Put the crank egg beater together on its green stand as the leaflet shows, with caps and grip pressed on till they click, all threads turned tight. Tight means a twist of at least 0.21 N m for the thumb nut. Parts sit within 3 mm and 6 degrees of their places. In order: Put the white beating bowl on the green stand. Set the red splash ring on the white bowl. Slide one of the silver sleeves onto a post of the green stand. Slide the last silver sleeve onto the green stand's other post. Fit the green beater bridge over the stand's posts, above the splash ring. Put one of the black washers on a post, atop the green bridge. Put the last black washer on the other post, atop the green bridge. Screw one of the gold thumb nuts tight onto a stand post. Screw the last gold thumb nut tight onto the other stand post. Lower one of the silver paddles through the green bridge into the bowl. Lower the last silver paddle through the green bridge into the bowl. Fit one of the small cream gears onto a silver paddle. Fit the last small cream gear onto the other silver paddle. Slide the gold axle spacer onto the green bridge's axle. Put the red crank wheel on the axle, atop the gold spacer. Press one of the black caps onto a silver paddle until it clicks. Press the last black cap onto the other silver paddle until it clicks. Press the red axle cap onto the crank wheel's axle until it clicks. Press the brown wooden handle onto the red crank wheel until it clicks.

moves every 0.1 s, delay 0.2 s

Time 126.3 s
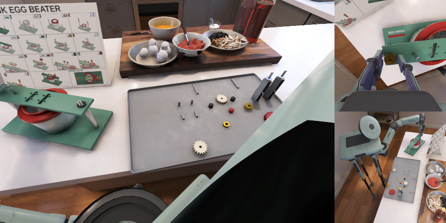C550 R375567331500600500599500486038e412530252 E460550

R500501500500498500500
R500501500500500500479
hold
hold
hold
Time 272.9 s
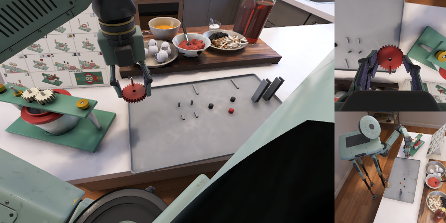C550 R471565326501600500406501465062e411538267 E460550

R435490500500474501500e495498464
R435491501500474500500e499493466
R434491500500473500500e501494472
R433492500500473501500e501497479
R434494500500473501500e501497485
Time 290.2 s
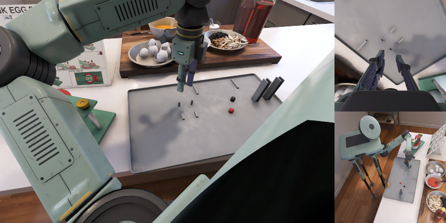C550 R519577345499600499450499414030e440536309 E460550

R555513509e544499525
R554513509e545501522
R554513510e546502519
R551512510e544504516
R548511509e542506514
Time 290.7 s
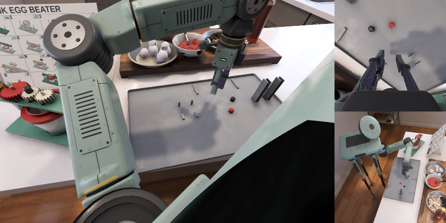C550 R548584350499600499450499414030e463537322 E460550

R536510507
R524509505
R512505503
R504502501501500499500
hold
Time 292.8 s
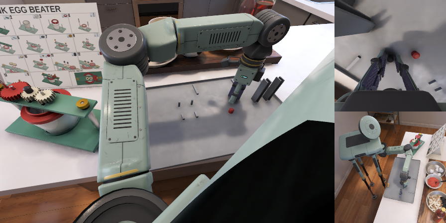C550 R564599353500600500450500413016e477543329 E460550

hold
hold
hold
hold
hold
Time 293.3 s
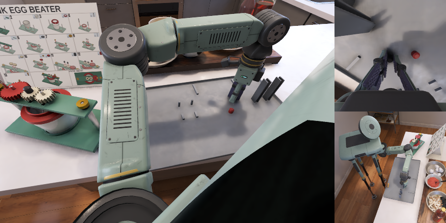C550 R564599353500600500450500413015e477543329 E460550

R498490499
R492480498
R475476495
R456478491
R443480489
R440483488e446496478
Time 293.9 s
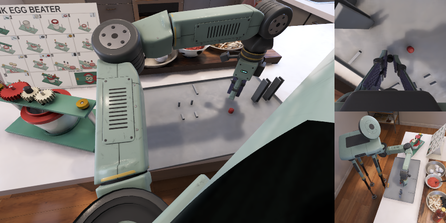C550 R557592351500600500450500414015e467538324 E460550

R438484488e446500475
R437484487e448501472
R438484487e451501468
R437484487e453503465
R437484488e455506463
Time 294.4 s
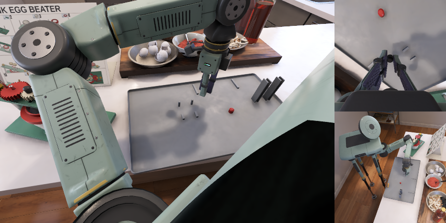C550 R526582344501600501450501413015e440538310 E460550

R437484487e459508462
R439484487e463510462
R438484488
R437484488e471499452
R438485487e476496449
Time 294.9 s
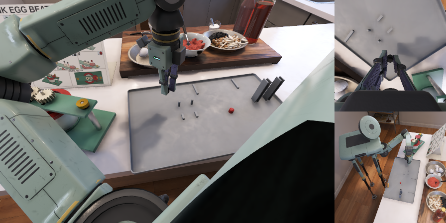C550 R493574337501600501450501413015e418542289 E460550

R438483487e481491446
R437484488e485494449
R438484488e490491450
R437485488e493495455
R437485487e498491456
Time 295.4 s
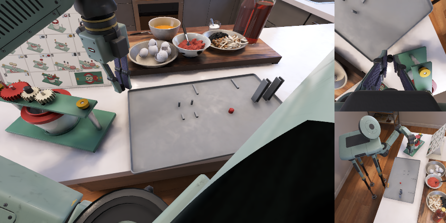C550 R461566330501600500450501414015e409539262 E460550

R437487487e499494462
R438487487e502492466
R445489489e504491474
R457492492e503494483
R471495495
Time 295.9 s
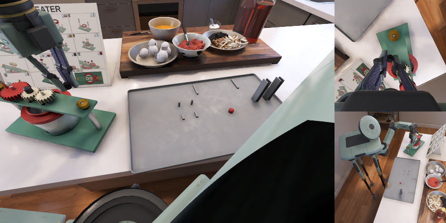C550 R428558323501600500450500414015e409536243 E460550

R487498498
hold
R500500500
hold
R499501501
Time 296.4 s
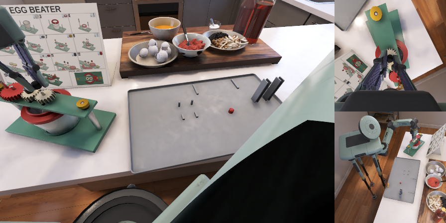C550 R418556321500600500450500414015e409535241 E460550

R497505503
R494509504
R495510503
R498509501
R500509500
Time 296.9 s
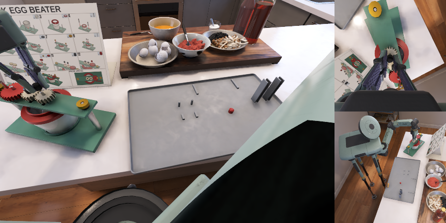C550 R416559322500600500450500413015e409537241 E460550

R500509500
R500510500
R500509500
R500507500
R500509500
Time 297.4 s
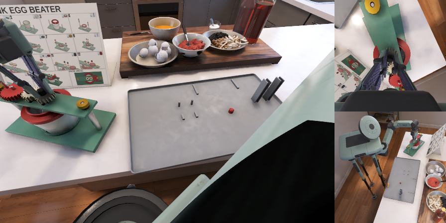C550 R416563322500600500450500413015e408539240 E460550

hold
hold
R499505500
R500501500
R500498500
R500496500
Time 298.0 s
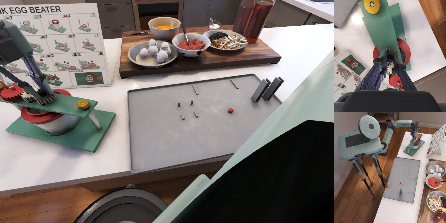C550 R416564322500600500450500413015e407539240 E460550

R500496500
hold
hold
R499502501
R499504501
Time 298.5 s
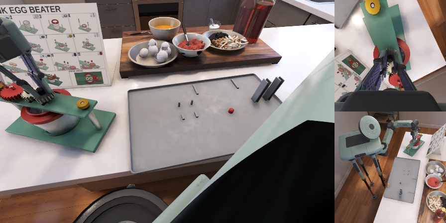C550 R416562322500600500450500413015e408538240 E460550

hold
R500501500500500500512
hold
hold
hold
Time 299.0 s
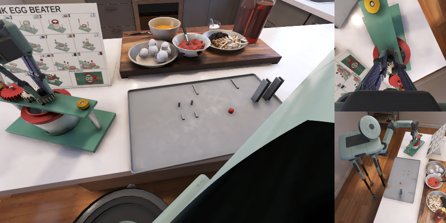C550 R416564322500600500450500413019e408539240 E460550

hold
hold
R500499500
R500490500
R503481501500500500503
R519479502
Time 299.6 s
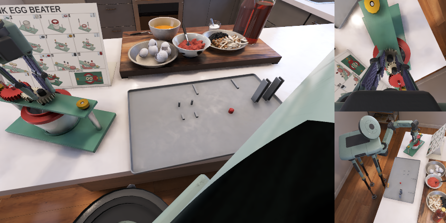C550 R416562322500600500450500413027e408538240 E460550

R536486504
R549497505
R554507505
R556512505e504494513
R557513506
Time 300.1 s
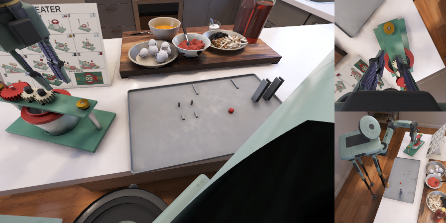C550 R435557324500600500450500414030e411531245 E460550

R557513506e506493521
R556513506e502501530
R557514505e502504536
R555515506e503508541
R556515506e508505542
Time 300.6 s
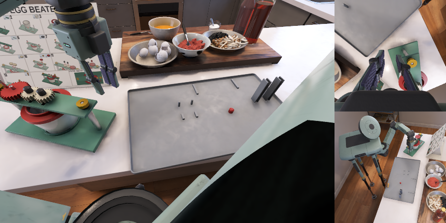C550 R464564328500600500450499414030e414529258 E460550

R557515506e511507548
R557514505e514510552
R556514506e519510552
R556515506e525509551
R556515506e529507548
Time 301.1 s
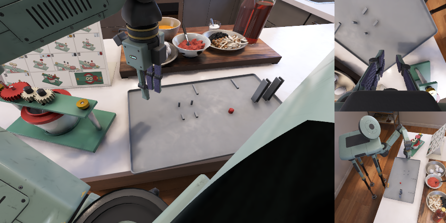C550 R494572331500600499450499413030e420533284 E460550

R556515505e533504544
R556515506e537509546
R555514506e539507541
R556514506e543501534
R556514506e546505533
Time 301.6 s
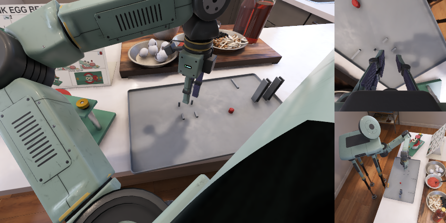C550 R523580334500600499450499413030e439536308 E460550

R556514506e547514534
R555515506e548512529
R551513506e544505520
R541510505
R527507504
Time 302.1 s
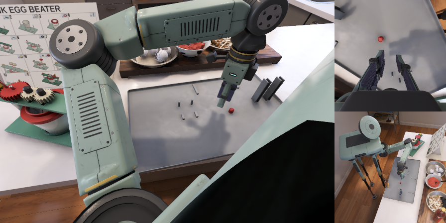C550 R552587337499600499450499413030e464539324 E460550

R513504502
R503501501501500499500
hold
R499499501
R500501501
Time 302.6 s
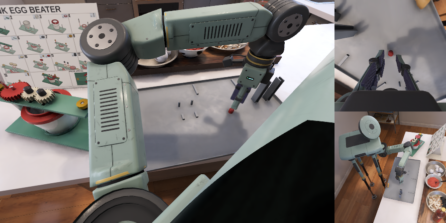C550 R559589338500600500450500414030e470540326 E460550

R499509500
R498518499
R499522499
R500521499
R500514500
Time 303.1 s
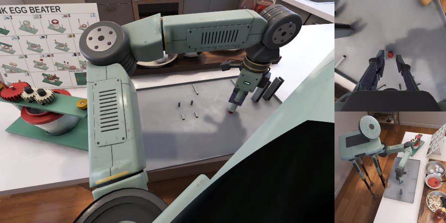C550 R559595338500600500450500414030e469542326 E460550

R500506500
hold
hold
R500500500500500500470
hold
hold
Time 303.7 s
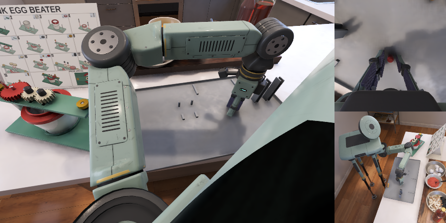C550 R559599338500600500450500414030e469543327 E460550

hold
hold
hold
hold
hold
